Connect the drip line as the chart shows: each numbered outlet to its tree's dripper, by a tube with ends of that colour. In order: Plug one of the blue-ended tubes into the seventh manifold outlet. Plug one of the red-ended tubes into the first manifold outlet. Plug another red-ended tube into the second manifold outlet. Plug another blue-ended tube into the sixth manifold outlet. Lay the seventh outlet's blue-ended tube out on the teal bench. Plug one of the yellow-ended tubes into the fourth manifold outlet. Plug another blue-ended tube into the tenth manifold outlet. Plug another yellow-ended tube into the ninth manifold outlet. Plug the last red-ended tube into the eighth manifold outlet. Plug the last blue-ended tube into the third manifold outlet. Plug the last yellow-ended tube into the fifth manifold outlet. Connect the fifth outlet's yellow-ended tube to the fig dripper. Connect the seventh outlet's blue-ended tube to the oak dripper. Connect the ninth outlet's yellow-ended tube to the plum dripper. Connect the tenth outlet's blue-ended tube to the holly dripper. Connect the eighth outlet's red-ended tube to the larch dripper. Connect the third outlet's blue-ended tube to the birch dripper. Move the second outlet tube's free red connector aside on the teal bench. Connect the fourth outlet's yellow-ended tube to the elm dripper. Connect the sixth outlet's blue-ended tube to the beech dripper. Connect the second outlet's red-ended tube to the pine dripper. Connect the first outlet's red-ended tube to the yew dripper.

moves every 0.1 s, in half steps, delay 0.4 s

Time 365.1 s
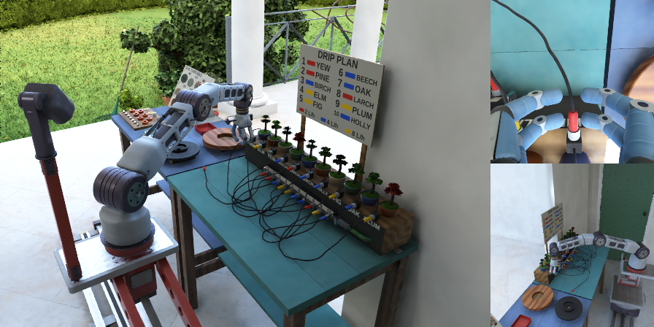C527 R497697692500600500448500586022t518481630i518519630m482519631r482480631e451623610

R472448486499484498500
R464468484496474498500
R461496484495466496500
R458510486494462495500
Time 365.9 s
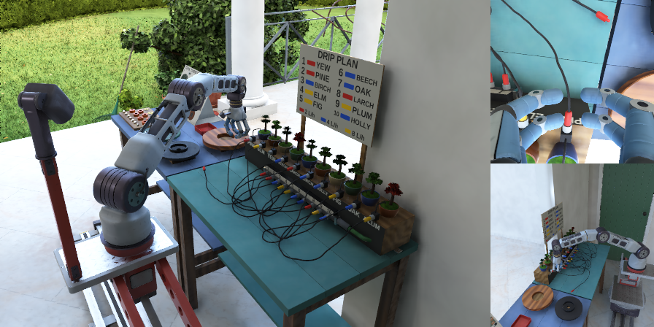C527 R490689689502600498434503575020t518482630i518518630m482519630r482481630e445611607

R438506476496462495500
R437510475498464494500
R439522478497464492500
R443538480497462492500
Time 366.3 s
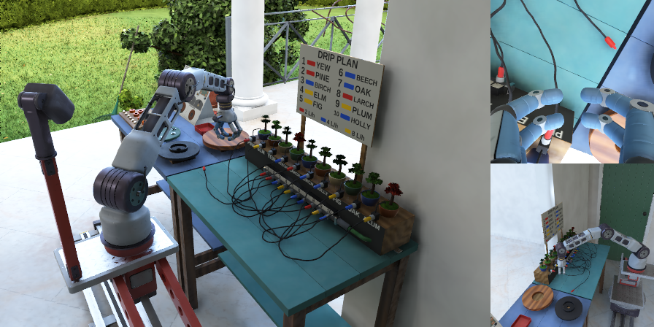C527 R480690685507600496416508553020t518482630i518518630m482519630r482481630e438602604

R449554481498462494500
R454568482498462494500
R455576483498462494500
R459576485501464494500
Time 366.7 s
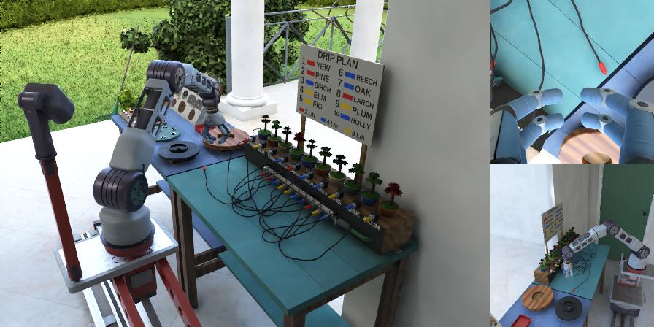C527 R467693680513599497405513528020t518482630i518518630m482519630r482481630e429593601

R465570486501468494500
R474552489500478497500
R485532493502486499500
R493512498
